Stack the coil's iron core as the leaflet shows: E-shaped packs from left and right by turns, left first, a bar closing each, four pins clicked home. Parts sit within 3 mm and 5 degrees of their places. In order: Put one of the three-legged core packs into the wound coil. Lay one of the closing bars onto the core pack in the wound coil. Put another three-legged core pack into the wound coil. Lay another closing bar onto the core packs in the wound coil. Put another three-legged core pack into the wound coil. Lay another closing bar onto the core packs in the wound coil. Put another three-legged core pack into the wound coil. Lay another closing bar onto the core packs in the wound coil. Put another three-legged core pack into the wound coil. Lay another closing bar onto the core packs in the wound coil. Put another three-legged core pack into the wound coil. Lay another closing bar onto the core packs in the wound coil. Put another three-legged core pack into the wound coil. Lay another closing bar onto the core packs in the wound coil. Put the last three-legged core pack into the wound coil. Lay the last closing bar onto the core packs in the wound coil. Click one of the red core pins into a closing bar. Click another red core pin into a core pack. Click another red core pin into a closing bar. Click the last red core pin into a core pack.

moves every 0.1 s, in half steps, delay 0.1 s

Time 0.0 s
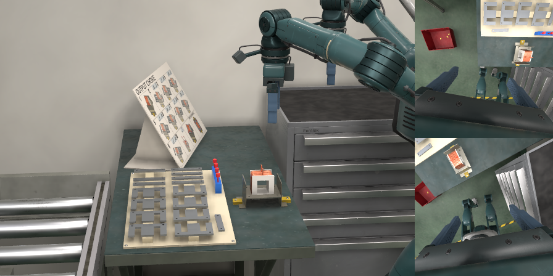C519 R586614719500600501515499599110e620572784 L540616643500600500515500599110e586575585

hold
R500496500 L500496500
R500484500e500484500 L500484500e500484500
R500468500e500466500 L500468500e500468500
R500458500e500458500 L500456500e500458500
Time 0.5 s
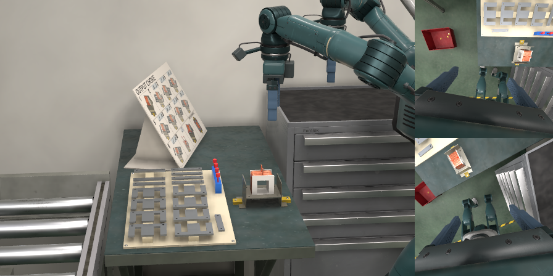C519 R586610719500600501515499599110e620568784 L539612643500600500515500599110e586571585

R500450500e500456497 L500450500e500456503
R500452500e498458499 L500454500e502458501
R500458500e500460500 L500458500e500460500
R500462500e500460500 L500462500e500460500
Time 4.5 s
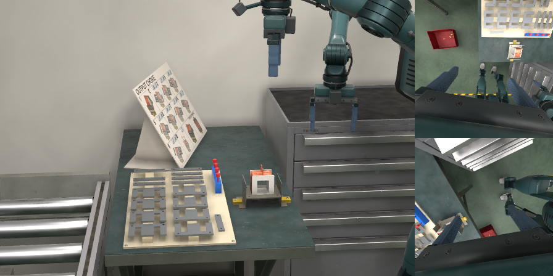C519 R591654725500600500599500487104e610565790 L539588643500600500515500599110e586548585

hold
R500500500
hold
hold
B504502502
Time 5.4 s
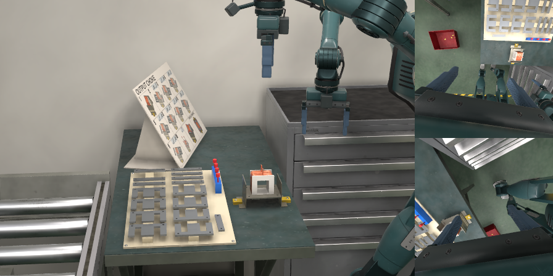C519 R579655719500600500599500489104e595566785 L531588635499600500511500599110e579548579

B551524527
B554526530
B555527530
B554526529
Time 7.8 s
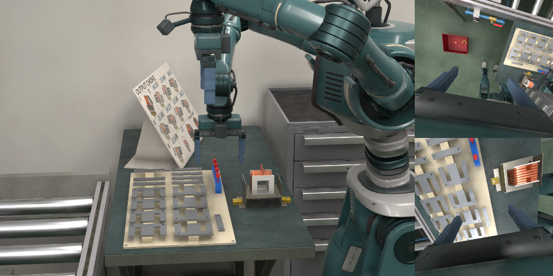C519 R505666685500600506600499508104e521573744 L501588587499600500493500600110e557550539

R434570496502500501500e476562473 L500500500
R440570495e480568477
R451564497
R463552496
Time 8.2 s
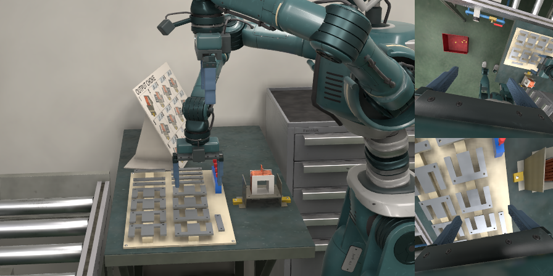C519 R492681684501600507600499508104e516586738 L501589587499600500493500600110e557551540

R477536497
R488524498
R494512501
R499504502502500501500
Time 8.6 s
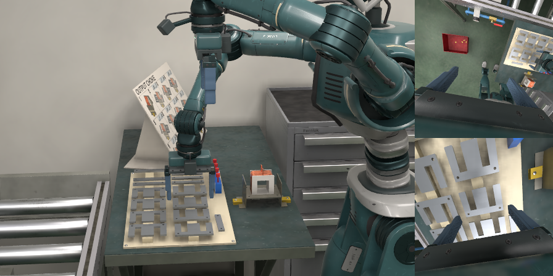C519 R488687683500600507600499508104e515590736 L501588587499600500493500600110e557550540

hold
hold
hold
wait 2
R501514498
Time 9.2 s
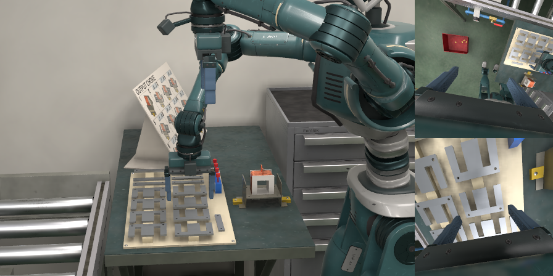C519 R488687683500600507600500508104e515590735 L501588587499600500493500600110e557550540

R501526496498502499500
R501528498
R500520500
R500512500
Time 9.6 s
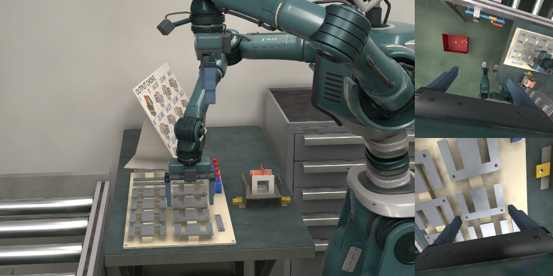C519 R489693683500600507600499507104e515593734 L501588587499600500493500600110e557550540

R500506500
R500502500
hold
R500500500500500500460
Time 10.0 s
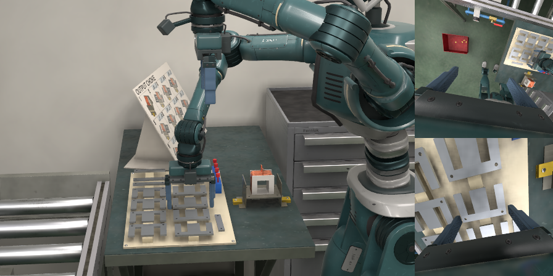C519 R489694683500600507600499507104e515594734 L501588587499600500493500600110e557550540

R500500500500500500460
R500500500500500500460
R500500500500500500490
R500498500500500500490
R504488498500500500490
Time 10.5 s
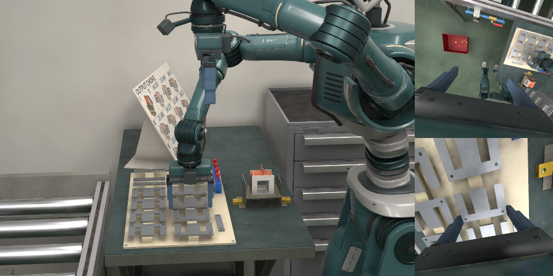C519 R489694683500600507600499507096e515594734 L501588587499600500493500600110e557550540

R509476495
R530468485
R551468474
R573474466
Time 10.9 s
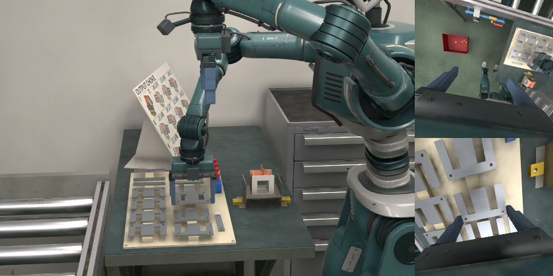C519 R493688681500600507600499507096e515590735 L501588587500600500493500600110e557550540

R590482462
R599492469e493488479
R605498481
R607504494
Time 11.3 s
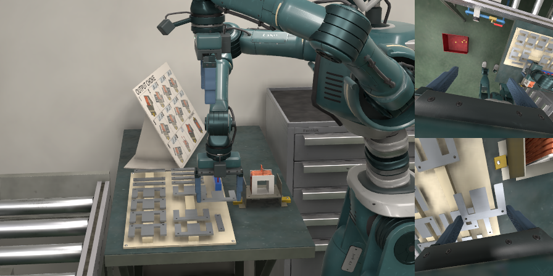C519 R517685673500600507600500507096e514587732 L501588587499600500493500600110e557550539

R603508503
R587510506
R572514506
R549514506
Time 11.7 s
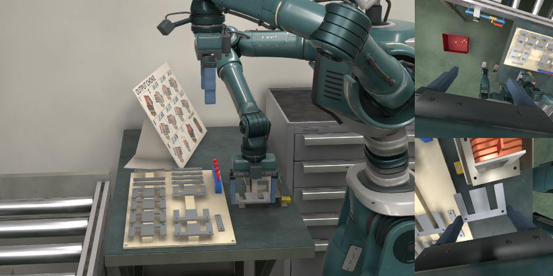C519 R535687674500600506600500507096e514592731 L501588587500600500493500600110e557550539

R527510508e503522503
R512506507e505520509
Re505516509
hold
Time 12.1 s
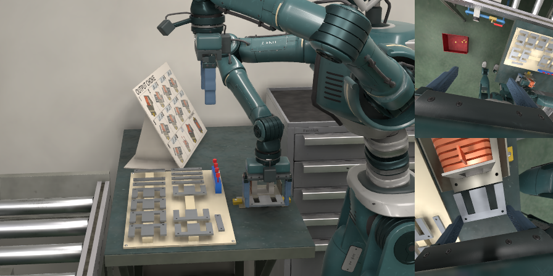C519 R540689676500600507600499507096e515597732 L501588587499600500493500600110e557550540

hold
R500500500502500501500
hold
hold
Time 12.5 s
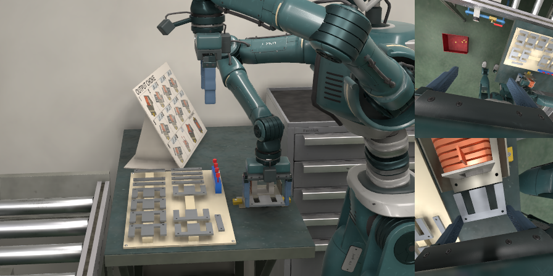C519 R540689676500600507600500507096e514597732 L501588587499600500493500600110e557550540

hold
R500500510
R501500521
R500500526e512504533
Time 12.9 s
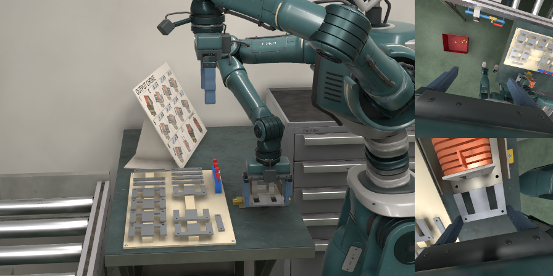C519 R540689678500600507600500507096e515597734 L501588587499600500493500600110e557550540

R500500523e514510537
R498500522500502500500e515510535
R498498524e517506534
R497498533e523506544
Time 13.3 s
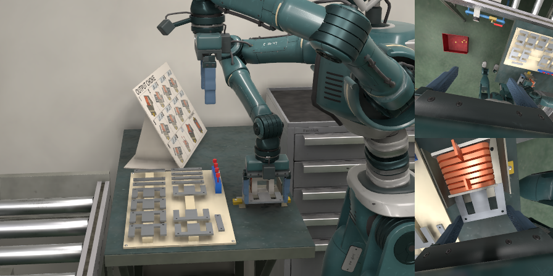C519 R540689683500600507600500506096e519599742 L501588587499600500493500600110e557550540

R497500539e530510552
R497500529e523506539
R500500513500500500510
R500500503501500498505
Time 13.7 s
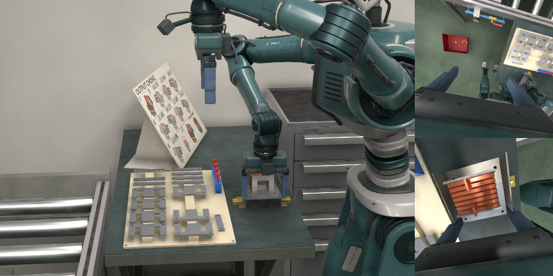C519 R539690689500600506600500506096e523600750 L501588587499600500493500600110e557550540

hold
hold
R500500497
R501500483
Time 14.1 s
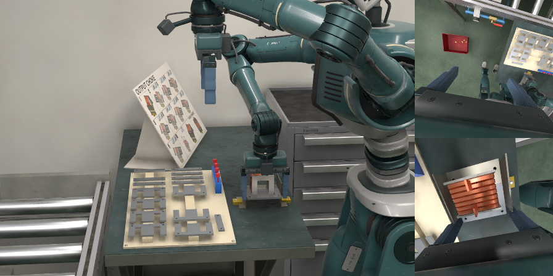C519 R539689689500600507600499506101e523600750 L501588587499600500493500600110e557550540

R502500468502498501500
R503500474
R500500490
hold
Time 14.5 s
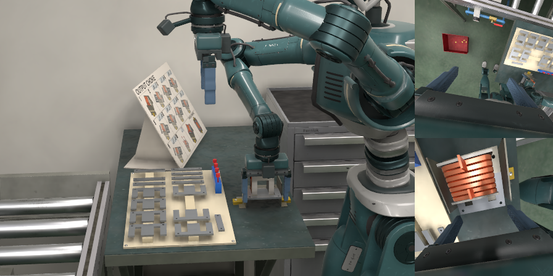C519 R540689684500600508600500507101e520601745 L501588587499600500493500600110e557550540

R500500500
R500500500499500502490
hold
hold
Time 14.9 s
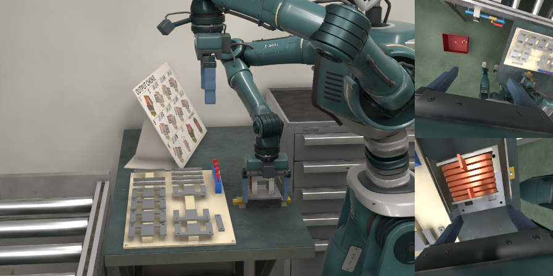C519 R540689684499600507600500507091e521602745 L501588587499600500493500600110e557550540

hold
hold
R500500513
R497500526
R497500526
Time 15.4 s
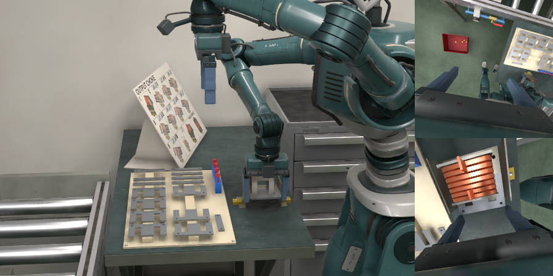C519 R540689686499600507600500507091e522601748 L501588587499600500493500600110e557550540

R499500520
R500500510
hold
R499500504501500498500
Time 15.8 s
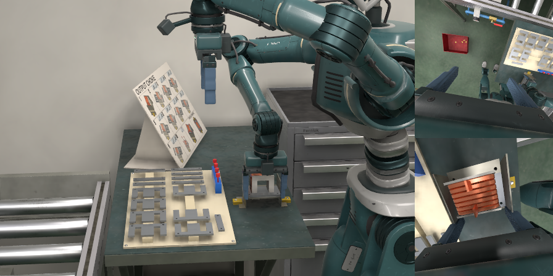C519 R539689689499600507600500507091e524600750 L501588587499600500493500600110e557550540

hold
hold
R494490495
R484480485503500500513
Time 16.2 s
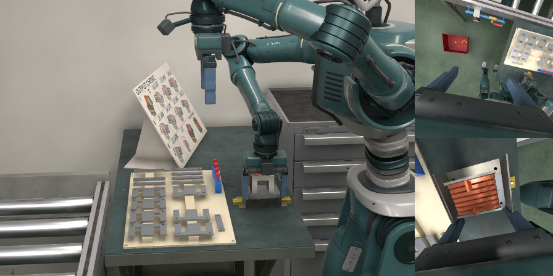C519 R539689689500600507600500507091e523600750 L501588587499600500493500600110e557550540

R468464479500500500500
R451452484
R435444502497500500500e508448522
R427444524496500499500e524446540 Le500500500
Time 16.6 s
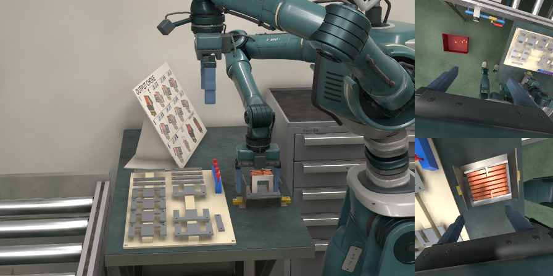C519 R531681686500600507600500507098e523592751 L501588587499600500493500600110e557550540

R435458556494500498500e547460563
R446478580494500501500
R455494595494500501500
R456504596496498499500
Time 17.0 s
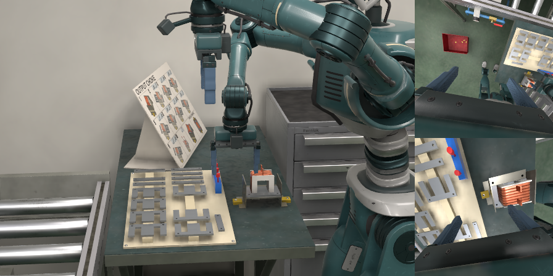C519 R517673699500600502600500507104e536586766 L501588587499600500493500600110e557550539

R449510592496498499500
R440512585496500499500
R428514573494500501500
R422516566494500501500
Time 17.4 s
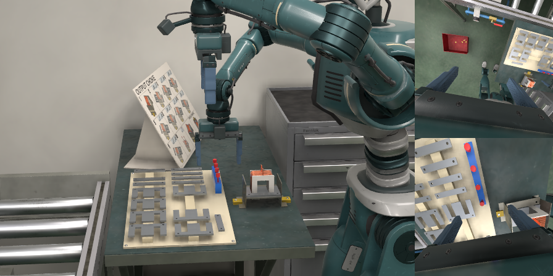C519 R504675719501600498600499507104e546587774 L501588587499600500493500600110e557550539

R420522564494500501500e488502490
R427528562e479510488
R445534556497498500500e483514489
R464538548e488514490
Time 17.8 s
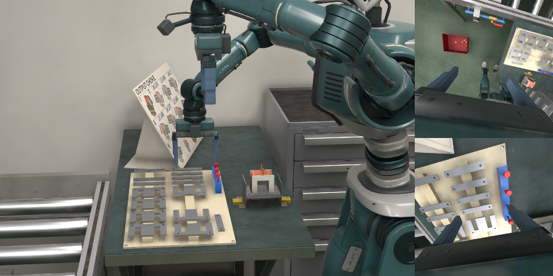C519 R488680733501600494600499507104e542589771 L501588587499600500493500600110e557550540

R482532532e492516494
R493524515
R498512506
hold
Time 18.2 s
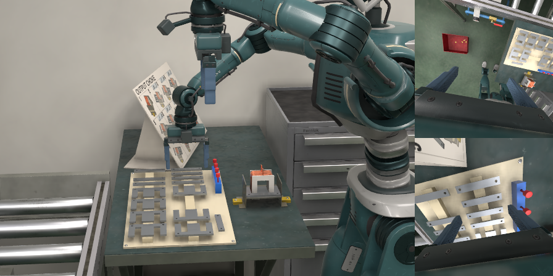C519 R484687739501600493600499508104e541592770 L501588587499600500493500600110e557550540

R500502500
hold
hold
hold
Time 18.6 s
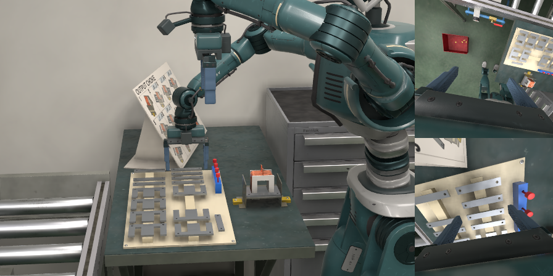C519 R484687739501600493600499508104e541592770 L501588587499600500493500600110e557550540

hold
R501514498
R503528497500502500500
R501528498
R500522500
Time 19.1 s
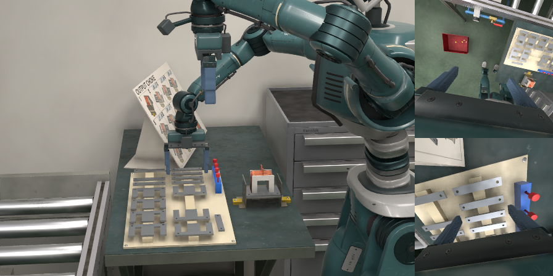C519 R484692738501600493600499507104e540594769 L501588587499600500493500600110e557550540

R500514500
R500506500
hold
R500500500500500500460
R500500500500500500460
